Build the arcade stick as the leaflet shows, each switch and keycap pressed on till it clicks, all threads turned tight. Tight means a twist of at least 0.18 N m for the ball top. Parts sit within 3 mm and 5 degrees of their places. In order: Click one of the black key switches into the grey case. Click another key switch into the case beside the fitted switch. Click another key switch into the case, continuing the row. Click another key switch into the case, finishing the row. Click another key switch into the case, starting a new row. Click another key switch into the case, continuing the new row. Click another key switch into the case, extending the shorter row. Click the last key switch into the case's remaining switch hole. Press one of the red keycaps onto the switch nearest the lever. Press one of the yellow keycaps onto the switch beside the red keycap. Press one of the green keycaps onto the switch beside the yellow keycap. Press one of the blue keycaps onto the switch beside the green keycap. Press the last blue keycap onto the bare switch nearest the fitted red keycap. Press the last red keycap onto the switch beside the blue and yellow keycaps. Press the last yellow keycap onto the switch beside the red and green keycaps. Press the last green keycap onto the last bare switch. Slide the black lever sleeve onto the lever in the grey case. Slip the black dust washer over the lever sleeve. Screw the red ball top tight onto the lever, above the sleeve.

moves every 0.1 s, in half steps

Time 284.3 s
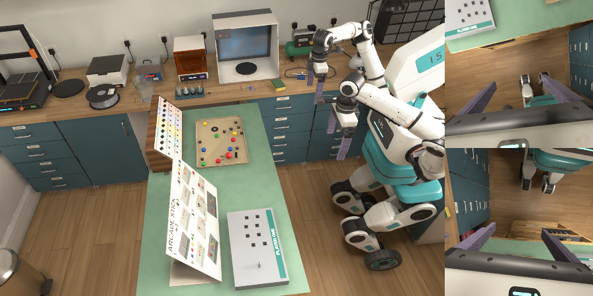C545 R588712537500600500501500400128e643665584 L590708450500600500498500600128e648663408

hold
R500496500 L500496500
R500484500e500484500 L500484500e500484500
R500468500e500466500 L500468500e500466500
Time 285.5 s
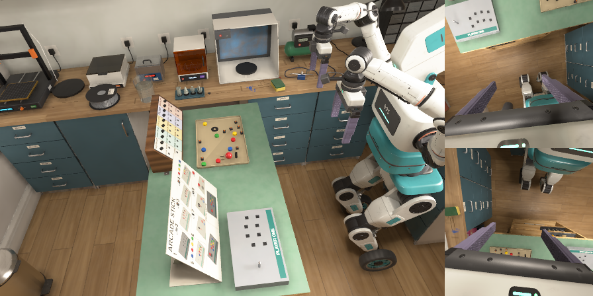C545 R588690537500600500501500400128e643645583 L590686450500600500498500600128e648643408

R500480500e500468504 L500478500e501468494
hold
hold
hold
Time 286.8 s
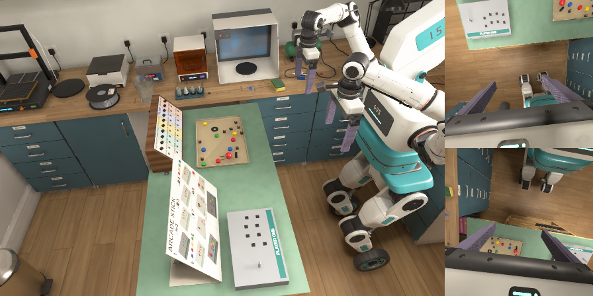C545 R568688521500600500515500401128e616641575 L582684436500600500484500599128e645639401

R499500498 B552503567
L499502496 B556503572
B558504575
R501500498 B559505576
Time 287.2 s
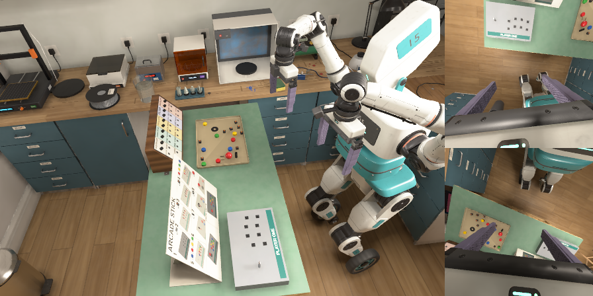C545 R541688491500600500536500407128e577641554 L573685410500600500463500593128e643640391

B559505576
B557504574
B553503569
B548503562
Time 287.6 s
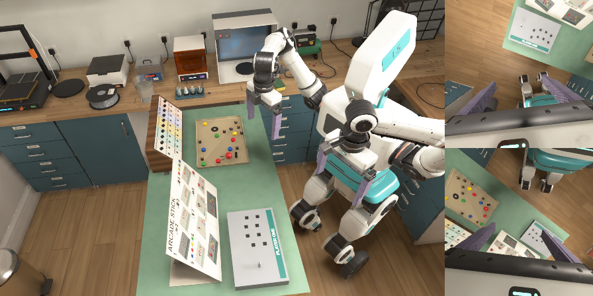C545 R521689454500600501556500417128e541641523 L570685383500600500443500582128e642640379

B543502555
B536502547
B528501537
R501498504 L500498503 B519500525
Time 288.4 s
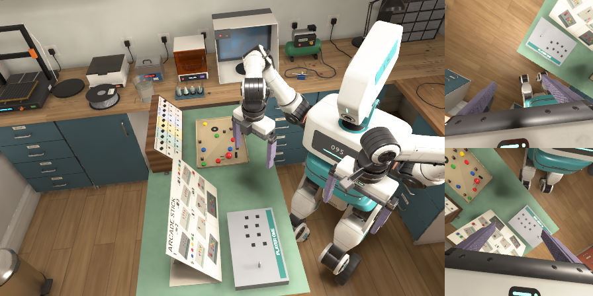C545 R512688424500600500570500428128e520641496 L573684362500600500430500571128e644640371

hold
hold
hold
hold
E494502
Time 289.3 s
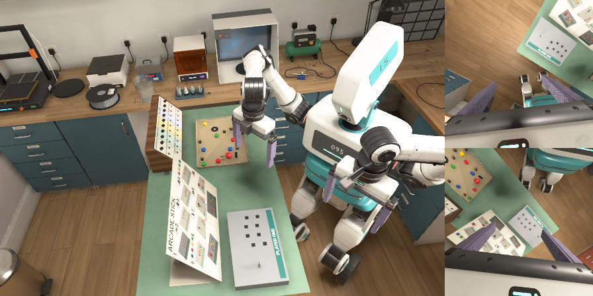C545 R512688424500600500570500428128e520641496 L573684362500600500430500571128e644640371

E368535
E368535
E384531
E413523
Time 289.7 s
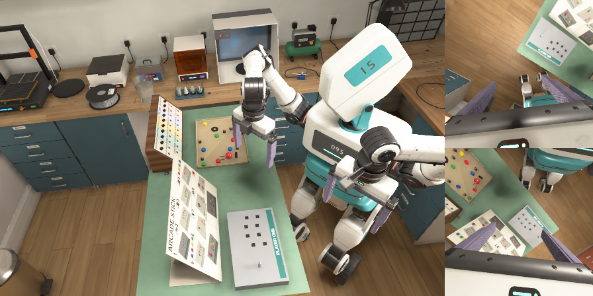C545 R512688424500600500570500428128e520641496 L573684362500600500430500571128e644640371

E449513
hold
hold
hold
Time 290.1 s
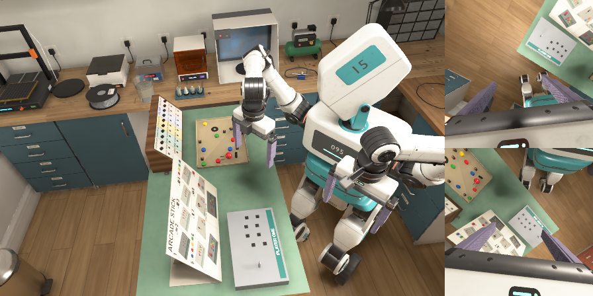C545 R512688424500600500570500428128e520641496 L573684362500600500430500571128e644640371

hold
hold
hold
R497518512500502500460e484512518
R493540529500506500460e464526538
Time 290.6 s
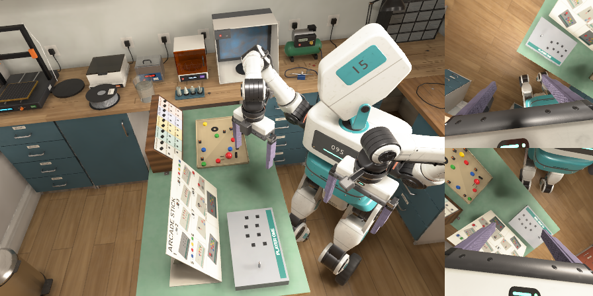C545 R512691426500600500569500427128e519642497 L573685362500600500430500571128e644640371

R486560546498510500460e449540553
R481574556498512500460e450548563
R482580560500512498460e452556565
R482582560502512498460e458560562
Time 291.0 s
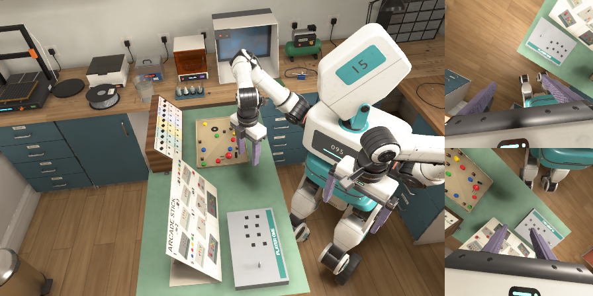C545 R508705436500600499563500422063e508652511 L573684362500600500430500571128e644640371

R482582560500512500465e460566560
R482582562500512500500e468568561
R482580562500512500500e478566562
R484580564502512500500e480576560
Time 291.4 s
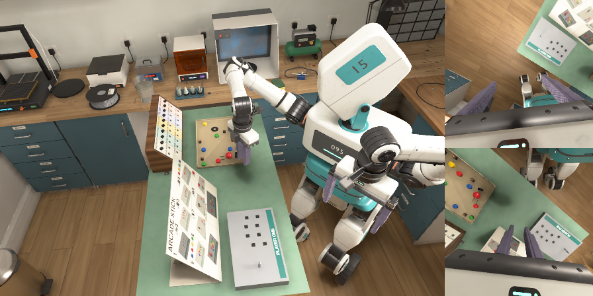C545 R504724450500600499555499417028e501667525 L573684362500600500430500571128e644639371

R484578566502514500500e488580563
R485574570502514500500
R485566576500514500500
R486562582500516500500
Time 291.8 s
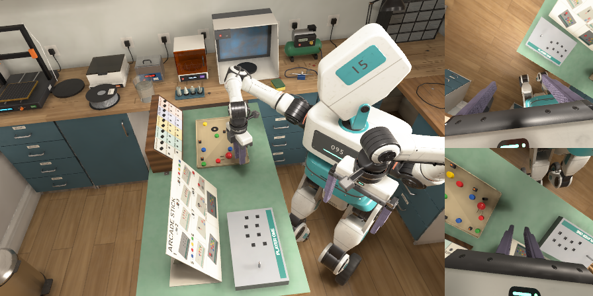C545 R500742468500600499545499411028e500686540 L573684362500600500430500571128e644640371

R489556588502518500500
R491548591502518500500
R491536595502518500500e556608559
R494528599502520500500e572586557
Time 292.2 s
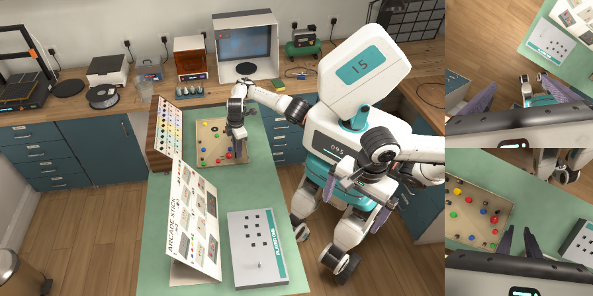C545 R498752488501600498532498405028e510712555 L573684362500600500430500571128e644640371

R496518601502520500500e582554556
R498510599504518502500e588524558
R500512600504518502500e593510549
R500520599502520500500e601504546
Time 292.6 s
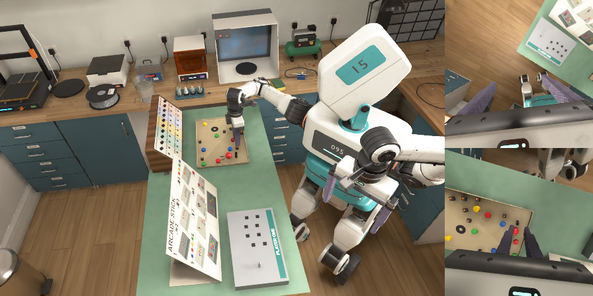C545 R498755510500600499517499401028e530720567 L573684362500600500430500571128e644640371

R500544584502516500500e600488538
R500566564502512500500e592468531
R500566540502508502500e564458520
R498554518e531464509
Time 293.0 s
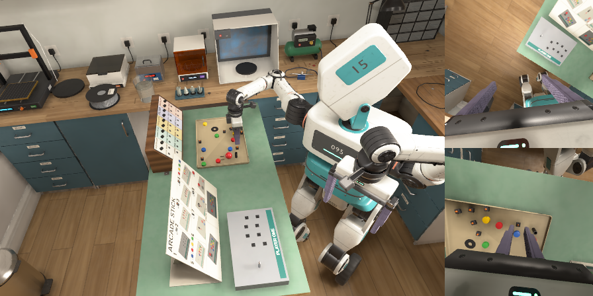C545 R499767522500600499509499400028e550715575 L573685362500600500430500571128e644640371

R499532506e512478503
hold
hold
R500500498500500500500
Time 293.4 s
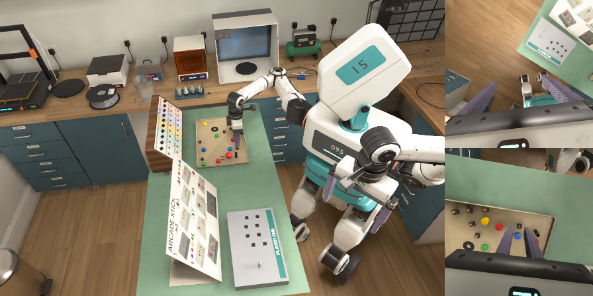C545 R498771522500600500509500400028e552712575 L573684362500600500430500571128e644640371

hold
R500514498
R498530498
R498536498
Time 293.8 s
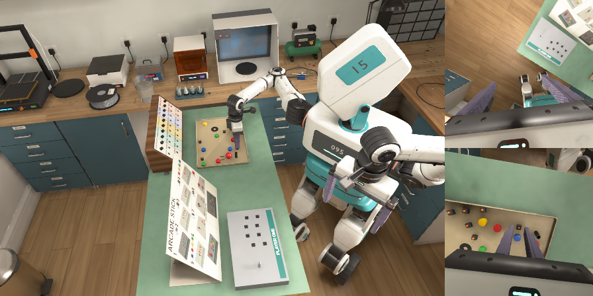C545 R498776522500600500509500400028e551712575 L573684362500600500430500571128e644640371

R498534498
R500522498
R502508500
hold
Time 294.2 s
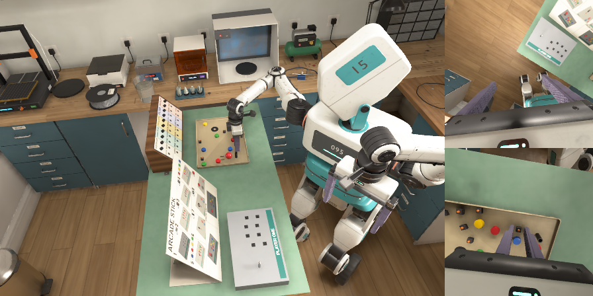C545 R498779522500600500509500400028e551711575 L573684362500600500430500571128e644640371

R500500500500498500472
hold
hold
hold
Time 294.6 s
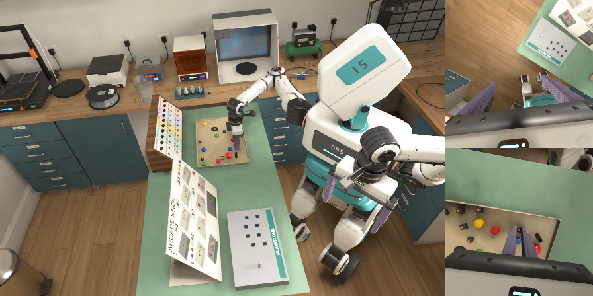C545 R498779522500600500510500400013e551711575 L573684362500600500430500571128e644640371

R500498500
R500480498e498510498
R501458492
R502446464
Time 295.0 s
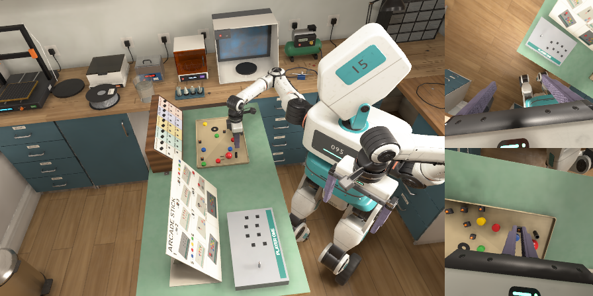C545 R498773520500600500509500400013e551712575 L573684362500600500430500571128e644639371

R505444431
R507458407
R510478397
R511492390
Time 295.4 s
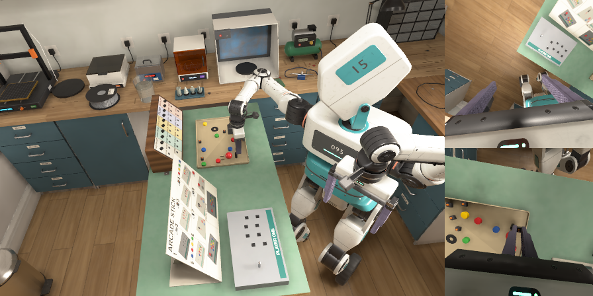C545 R500766500500600501510501400013e531709569 L573684362500600500430500571128e644639371

R509498389
R509500389
R509500391
R507500391
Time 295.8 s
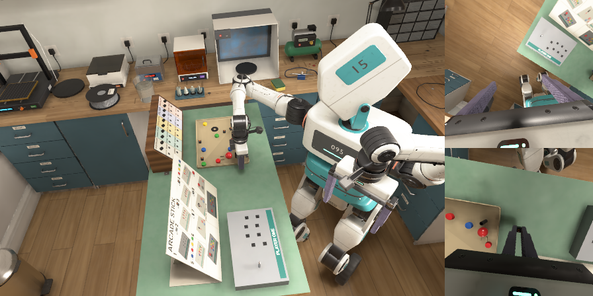C545 R502765475500600501510501400013e507705552 L573684362500600500430500571128e644639371

R507500391
R509500391e433482392
R509500391e445480391
R507500391e457482388
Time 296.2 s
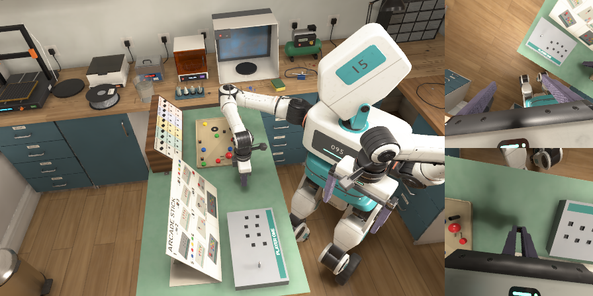C545 R504765454500600501509501400013e491701528 L573684362500600500430500571128e644639371

R509500391
R509500391
R507500391
R507500389
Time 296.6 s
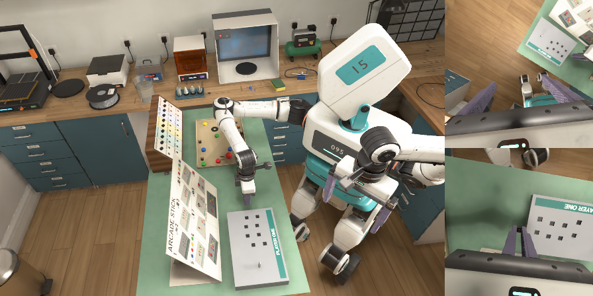C545 R506766427500600501510501400013e486699502 L573684362500600500430500571128e644640371

R507500389
R507500391
R505498391e521492404
R505500391
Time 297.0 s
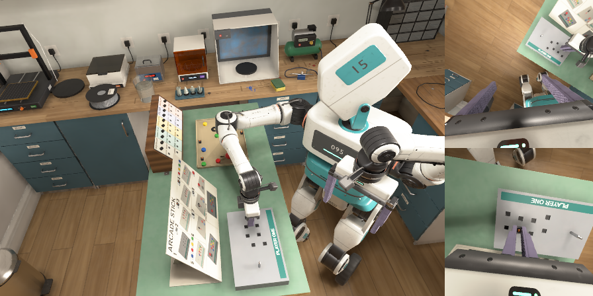C545 R508765402500600501509501400013e489698478 L573684362500600500430500571128e644639371

R505500393
R505506413
R502512441
R497512470
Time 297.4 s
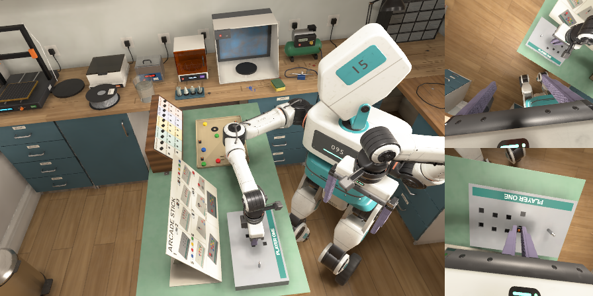C545 R510767386500600501510501400013e496699460 L573685362500600500430500571128e644639371

R495504490498502500500
hold
hold
hold
R500500500
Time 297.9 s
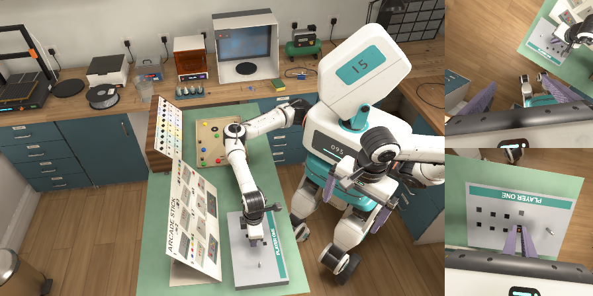C545 R509767385500600500509500400013e496700460 L573684362500600500430500571128e644639371

R500504500
R500510498
R500516498
R500516500
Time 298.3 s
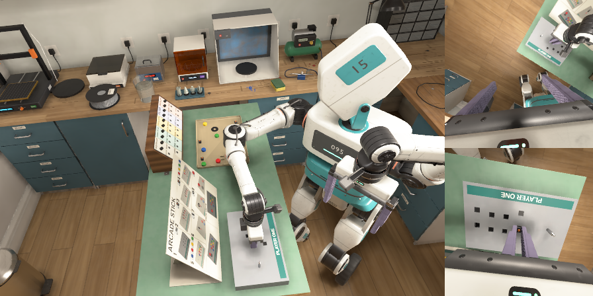C545 R509770385500600500509500400013e496700459 L573684362500600500430500571128e644639371

R500514500
R502508502
R504510500
R500506496
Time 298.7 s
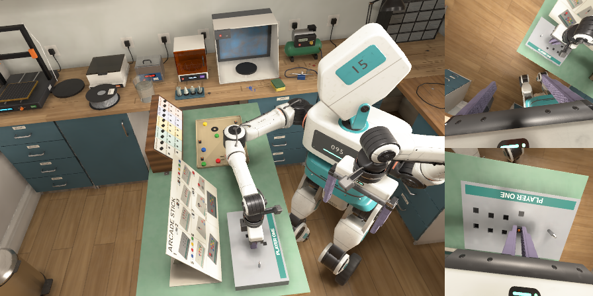C545 R509771385500600500509500400013e496701459 L573684362500600500430500571128e644639371

R496506496500498500500
R496508500
R496512504
R498520502
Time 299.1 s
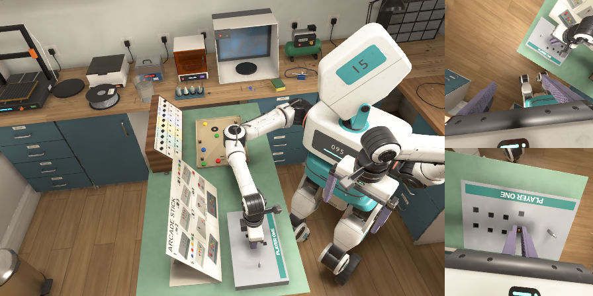C545 R509771385500600499509499400013e496701460 L573684362500600500430500571128e644639371

R500520500
R500506500
R500496500
R500494500
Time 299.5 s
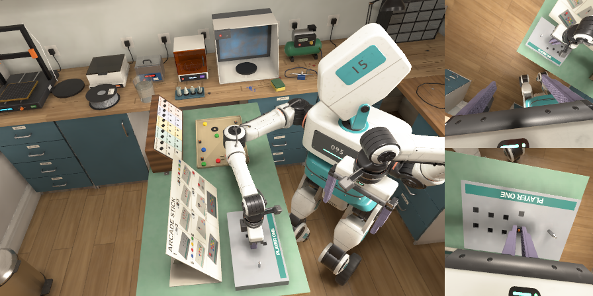C545 R509771385500600500509500400013e496701459 L572685362500600500430500571128e644640371

hold
hold
hold
R500494500500500500510
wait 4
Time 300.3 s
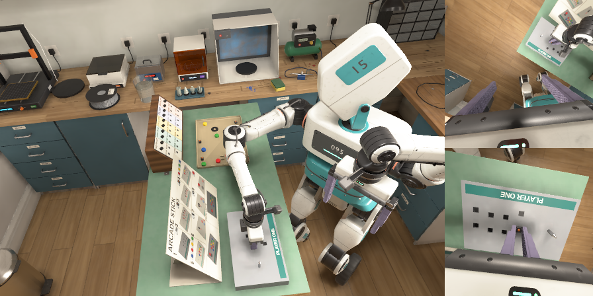C545 R509771385500600500509500400023e496701459 L572684362500600500430500571128e644639371

hold
R500494502
R499474508500502500500
R498454524500506500505
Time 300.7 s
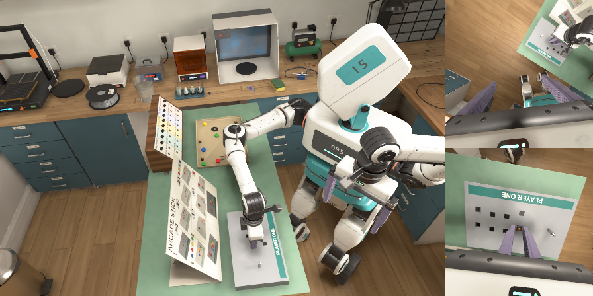C545 R509768386500600500509500400023e496700460 L573685362500600500430500571128e644639371

R495448555500510500500
R490456583500516500500
R490474599500520500500
R488488606502520498500
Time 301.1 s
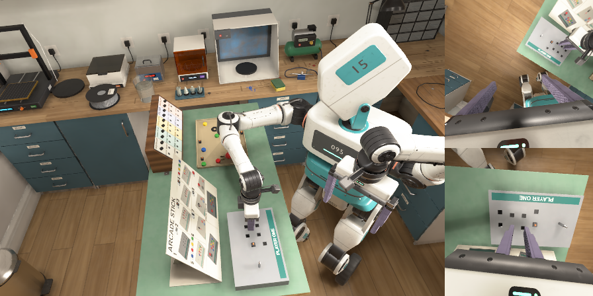C545 R508759402499600499498499400028e490695476 L573684362500600500430500571128e644640371

R488496606502520498500
R491500607502520500500e486498600
R491502607502522500500e492500605
R489502608502522498500e500504606
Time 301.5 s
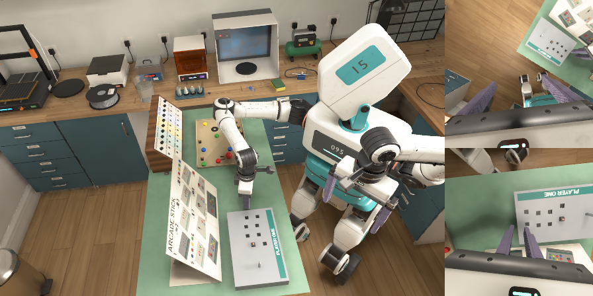C545 R505758422499600499484499401028e486695499 L573685362500600500430500571128e644640371

R489502608502520498500
R489502608502520498500
R489502608502522500500
R489500610504522500500
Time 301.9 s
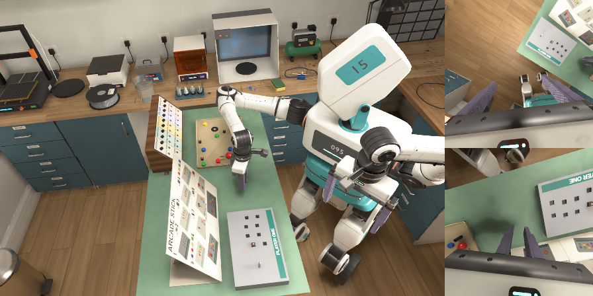C545 R503758446500600499468499405028e490698524 L573684362500600500430500571128e644640371

R491500607504520498500
R491502607502520498500
R489502608502520500500
R489500608502520500500
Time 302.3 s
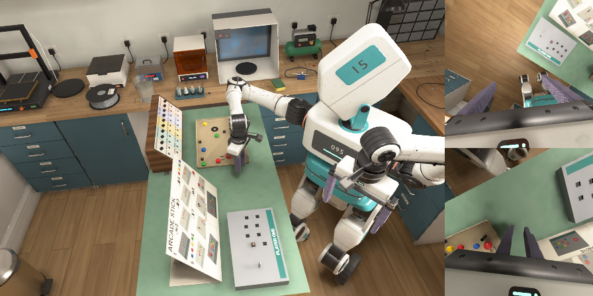C545 R500758473500600499452499412028e503703547 L573684362500600500430500571128e644640371

R489500608502520500500
R489500608502522500500
R489500608502522500500e593532563
R488502606502520500500e596522557
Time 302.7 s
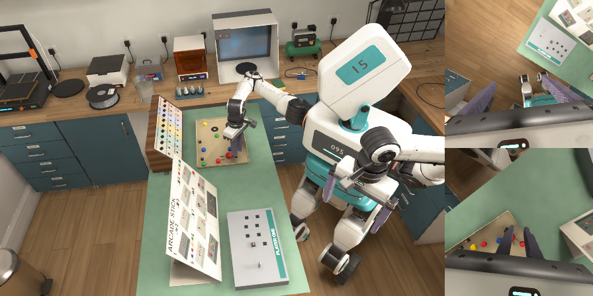C545 R498758496500600499439499421028e523709565 L573684362500600500430500571128e644639371

R488502606502520500500e597494547
R489500608504520500500e599472542
R487500608502520500500e595458531 Le498500502
R487500608502522500500e584468520
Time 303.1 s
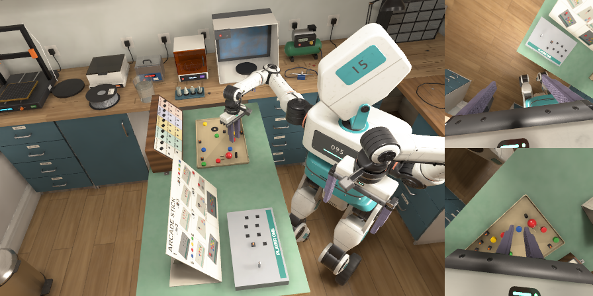C545 R495758520500600499427500431028e545705574 L573685362500600500430500571128e644640371

R488498606502522502500
R488502606502520502500
R488508606502520500500
R490518601502520500500e538504502
